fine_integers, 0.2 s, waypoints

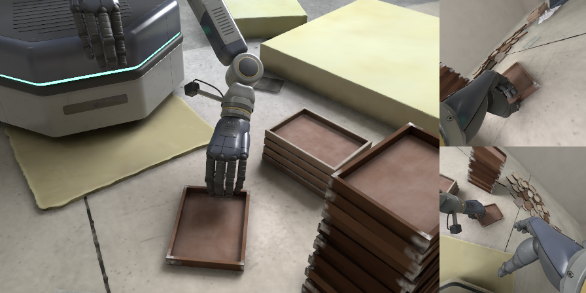R 359 46 276, 0 0 -100, 100 0 0, 96, tips 15 -12 123, 21 106 124, 4 106 125, -13 107 122, -28 104 102. L 517 183 23, 25 -17 -95, -78 54 -30, 16, tips 15 -31 124, 21 -63 125, 4 -61 125, -12 -62 122, -28 -64 109. Camera 1080 -27 608, -73 28 -63, 36 93 -1
35869,4559,27636,-22213,-22206,41,9600,1492,-1201,12307,2112,10562,12425,393,10631,12533,-1256,10666,12164,-2816,10434,10224,51741,18281,2268,-13792,26333,-4107,1622,1503,-3059,12428,2092,-6283,12532,417,-6079,12506,-1245,-6202,12175,-2787,-6385,10914

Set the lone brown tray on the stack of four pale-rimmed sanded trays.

35852,4528,27634,-22215,-22207,23,9600,1492,-1200,12307,2112,10562,12425,393,10631,12533,-1256,10666,12164,-2816,10434,10224,51723,18264,1957,-13947,26192,-4171,251,1510,-3702,12430,2092,-5477,12538,417,-5240,12522,-1245,-5379,12179,-2797,-5558,10917
